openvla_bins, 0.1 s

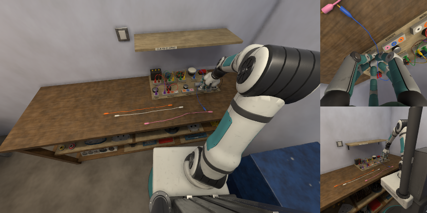R 343 -152 812, -3 28 96, -16 -95 27, 23, tips 0 -20 147, 19 -6 147, 12 16 147, -11 16 147, -19 -6 146. Base. Camera 723, 0 -58 -81

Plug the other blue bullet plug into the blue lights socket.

130 143 122 117 124 119 37 128 128 128 128 128 128 128 128 128 128 128 128 128 128 128 128 128 128
